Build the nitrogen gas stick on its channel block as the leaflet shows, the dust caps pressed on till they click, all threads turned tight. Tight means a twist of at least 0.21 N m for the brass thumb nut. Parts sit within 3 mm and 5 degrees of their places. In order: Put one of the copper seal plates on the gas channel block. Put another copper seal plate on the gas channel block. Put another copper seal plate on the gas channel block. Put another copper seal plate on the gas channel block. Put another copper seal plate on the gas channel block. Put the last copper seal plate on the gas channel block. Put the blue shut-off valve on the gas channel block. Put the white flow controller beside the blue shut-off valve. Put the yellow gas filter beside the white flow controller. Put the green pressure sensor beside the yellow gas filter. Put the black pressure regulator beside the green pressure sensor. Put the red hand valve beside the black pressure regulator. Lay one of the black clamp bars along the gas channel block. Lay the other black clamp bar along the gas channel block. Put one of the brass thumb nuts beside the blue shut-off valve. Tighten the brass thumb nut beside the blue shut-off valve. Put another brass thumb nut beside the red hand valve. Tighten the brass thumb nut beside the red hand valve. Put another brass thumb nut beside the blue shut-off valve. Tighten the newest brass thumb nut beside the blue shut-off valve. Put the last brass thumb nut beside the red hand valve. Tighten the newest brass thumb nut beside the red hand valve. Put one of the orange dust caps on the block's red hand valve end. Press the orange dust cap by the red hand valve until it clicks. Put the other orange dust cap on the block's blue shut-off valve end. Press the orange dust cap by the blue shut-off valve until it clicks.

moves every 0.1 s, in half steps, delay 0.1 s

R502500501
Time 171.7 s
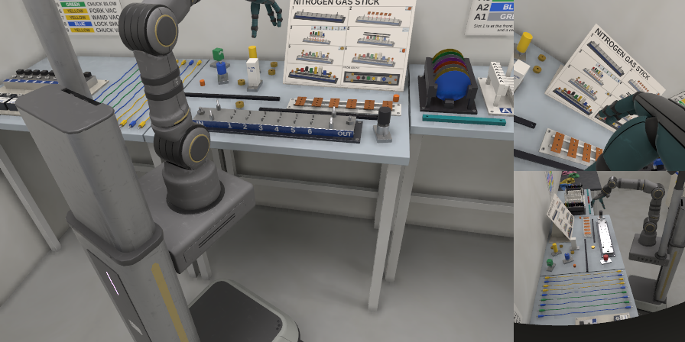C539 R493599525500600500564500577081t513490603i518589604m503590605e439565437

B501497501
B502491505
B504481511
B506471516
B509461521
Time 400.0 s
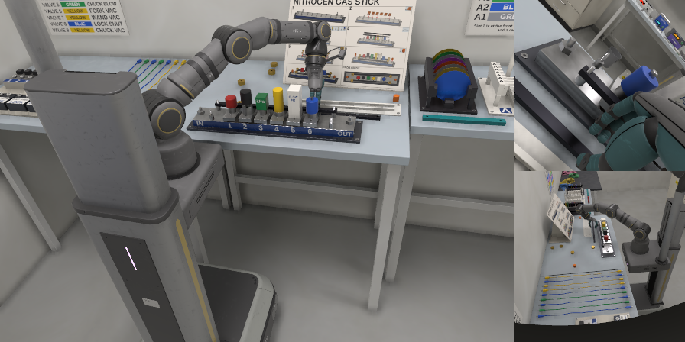C539 R529662526503600503470503405025t513520604i518558606m503558605e470601506

R499532497
R498532499500502500500
R500526500
R500520500
R500512500
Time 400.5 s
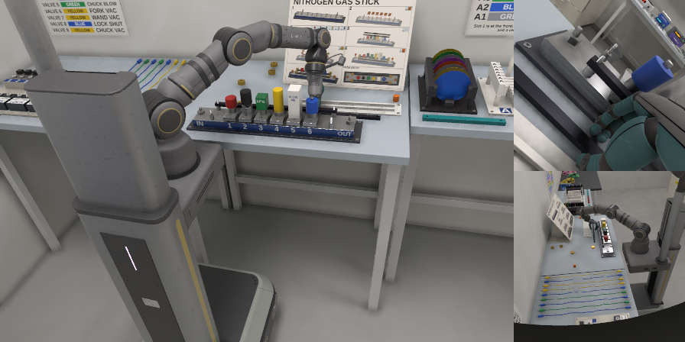C539 R529668525503600503469504405025t513521604i518558606m503558605e471602506

hold
hold
R500504500t500501501i500498500
R500498500t501508499i500493498m500497499
R500496500t502520494i499485495m501492497
Rt503531487i499480492m501488496
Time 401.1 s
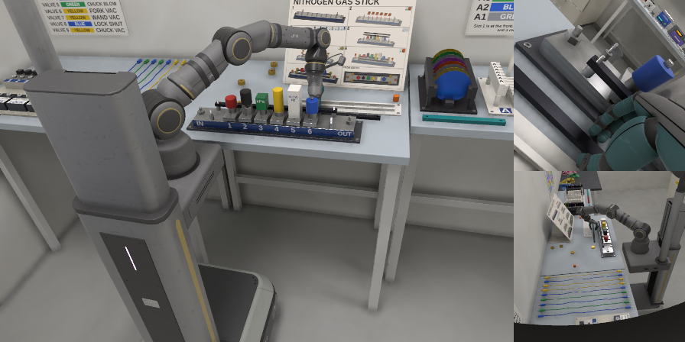C539 R529668525503600503469504405018t513524604i518553605m503556605e471602506

R498500499t502520492i500486495m500492498
R498508499t499489504i501509503m499505503
R500512500t499487504i501511503m499507503
R500514500t498485503i501513503m500508503
R501516503t498485503i500505501m500503501
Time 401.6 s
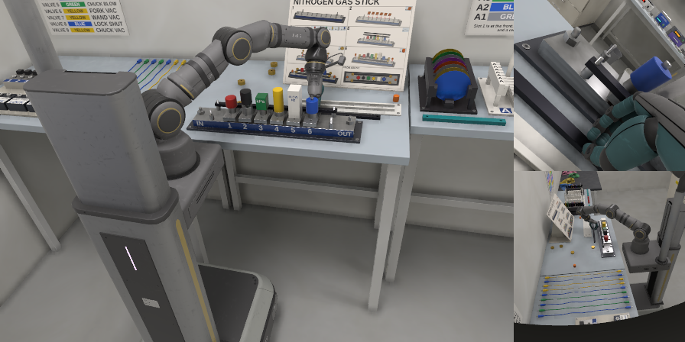C539 R529667525503600503469504405009t514531603i518552605m503554605e471602506

Rt498485503i500499500m501500500
Rt499492501m500499499
hold
Ri500498500
Ri500498499
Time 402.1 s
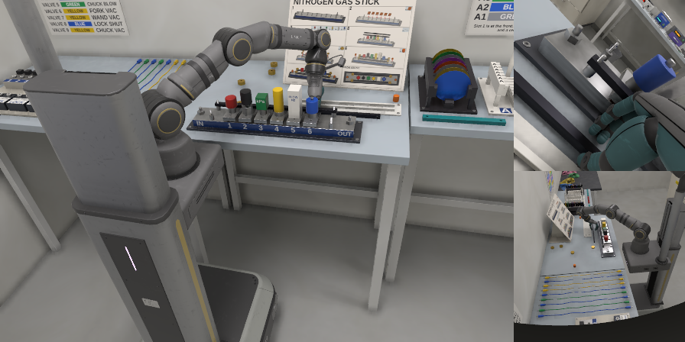C539 R529668525503600503469503405022t512521605i518557606m503556605e471602506

Rt499494500
Ri499498499
R501502503t499494501
R501494503499500502500
R501492503496500502500t500495501i500501501m500500501
R501492506
R502496508t500496500
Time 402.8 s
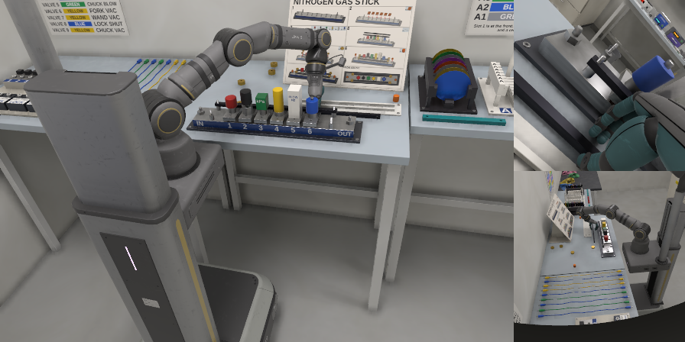C539 R529668525502600501469502405022t512521605i517555605m503556605e471603506

R503498509500500500500t500497500
hold
Rt500497501
Rt500496501
R501500503
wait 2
R501500503t500499500i500498499m500499499
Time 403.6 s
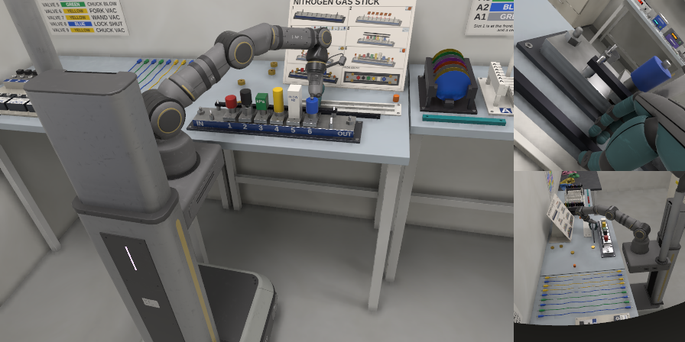C539 R529667526502600501469502405020t513523605i517555606m503556606e471605507

Rt500505499i500495499m500497499
Rt501507499i500494499
Ri500496499
Rt500504499i500497499m500498500
Rt500503499m500498500
Ri500498500
hold
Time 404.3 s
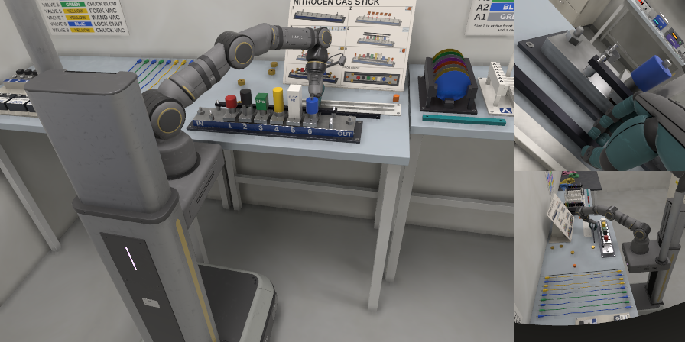C539 R529668526502600501469502405008t513530603i517550605m503551605e472605507

Ri500497500m500499500
hold
Rt500501500i500498500
hold
Rt500500501i500499499
hold
hold
R498500499
Ri500500501
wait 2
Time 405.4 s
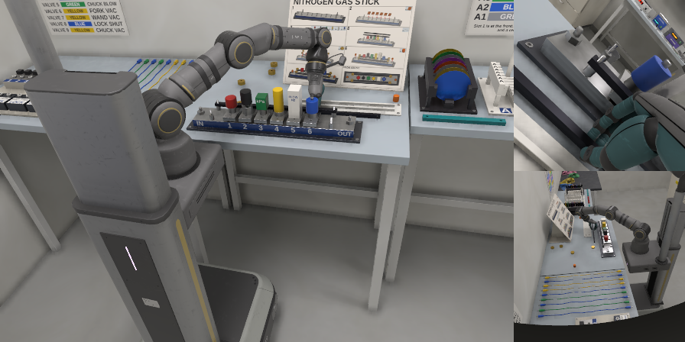C539 R529668526502600501469502405009t513528605i517549605m503550605e471605507

Ri500498500m500499501
Rm500499500
hold
R502498501
R502498501497500501500
R500496500494500501500
R499494497492500502500
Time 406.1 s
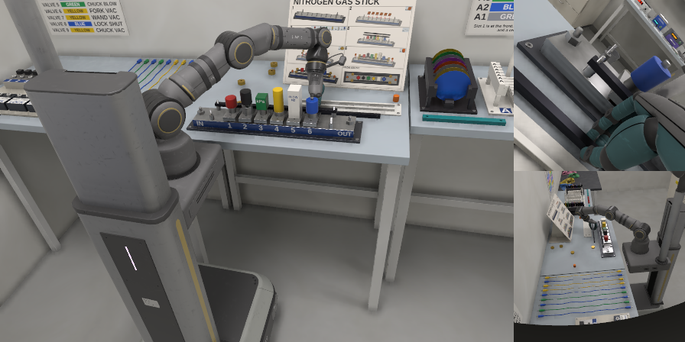C539 R529667526502600501469501405009t513528605i517549606m503550605e471605507

R497492493491500503500
R498492492491500503500
R497492491492500504500
R497494493493500503500
R497496493m500499500
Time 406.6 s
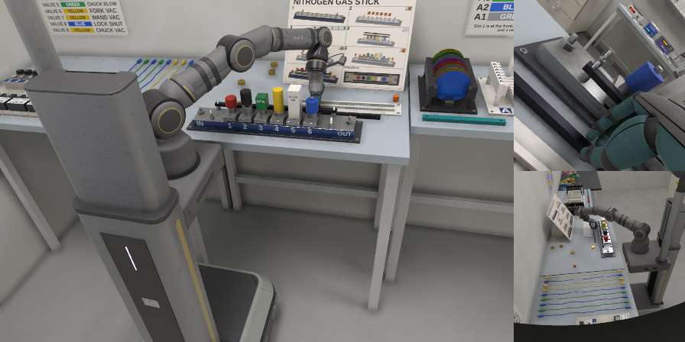C539 R529666525500600494469495405008t513528605i517548606m503550605e472608508

Rt500499500i500503500m500502501
Rt500498500i500504500
Rm500503500
hold
hold
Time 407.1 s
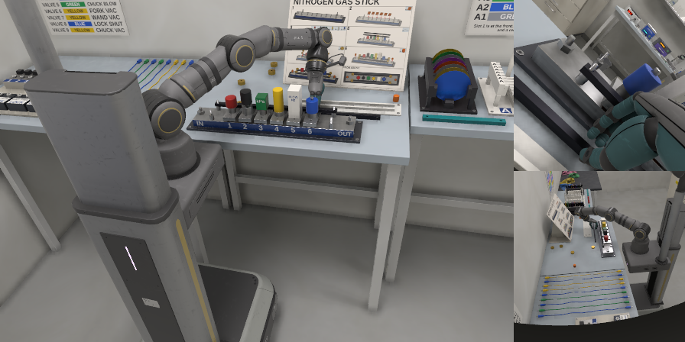C539 R529666524499600493469493405013t513527605i517552606m503552605e472608508

R502498504506500499500t500497500i500503500m500503500
R503498507511500495500t500496500i500504500m500504500
R504500508516500494500i500504500
R502502504516500494500
R501502503
hold
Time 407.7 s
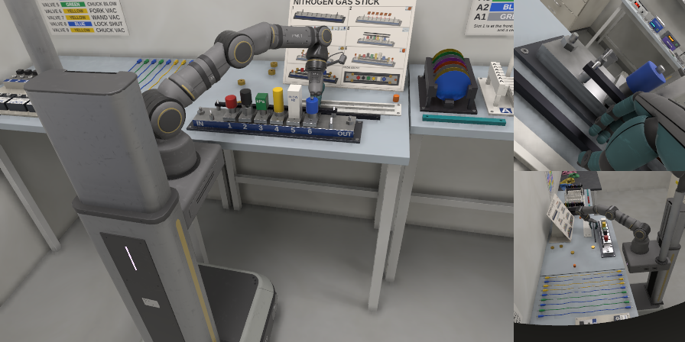C539 R529666525502600500469501405021t513523605i517556606m503556605e471604507

R500498500503500499500
hold
hold
hold
R502502501
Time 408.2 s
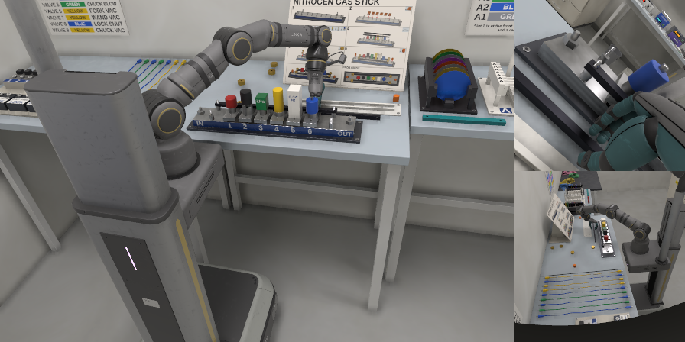C539 R529666525503600503469504405021t513523605i518556606m503556605e471602506

R502506501
hold
R501506503
hold
R501500506
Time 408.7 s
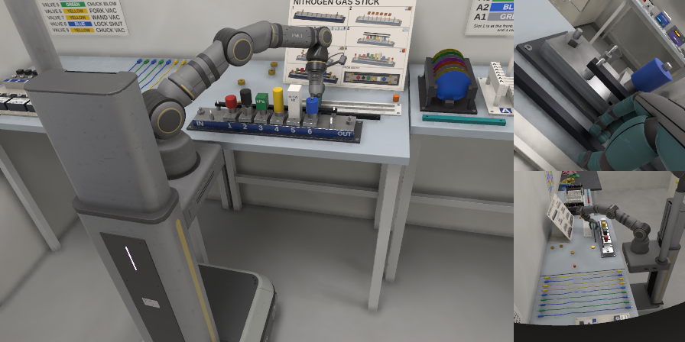C539 R530667525503600503469504405021t513523605i518556606m503556605e471603506

R501498506
R503496507
R502494508
R503494509
R502494511
